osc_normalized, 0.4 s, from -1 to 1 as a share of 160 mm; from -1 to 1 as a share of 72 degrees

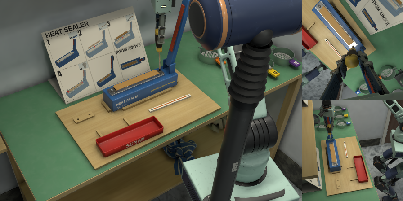R 622 54 1017, 0 -1 -100, 99 -16 1, 31. Camera -561 508 1806, 70 -25 -66, -32 -95 2

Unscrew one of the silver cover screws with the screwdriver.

[-0.013, -0.008, 0.023, 0.006, 0.001, 0.561, 0.99]
